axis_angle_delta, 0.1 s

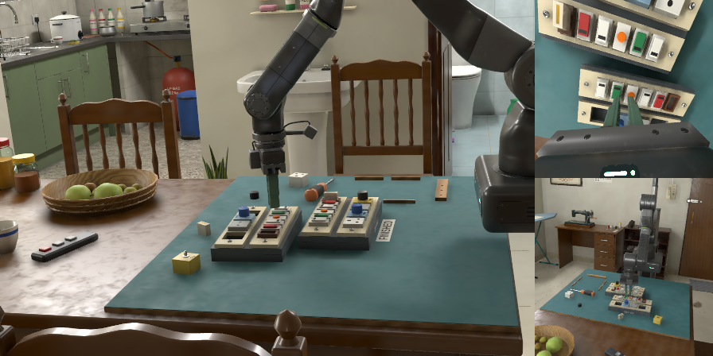R 589 -45 90, 0 1 -100, -30 95 1, 13. Base. Camera 270 1503 573, 20 -94 -26, -98 -19 -7

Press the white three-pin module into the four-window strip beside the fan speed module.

position: 0.1 -6.3 0.0; rotation: -0.13 0.00 -0.99 5.5
base: 0.0 0.0 0.0
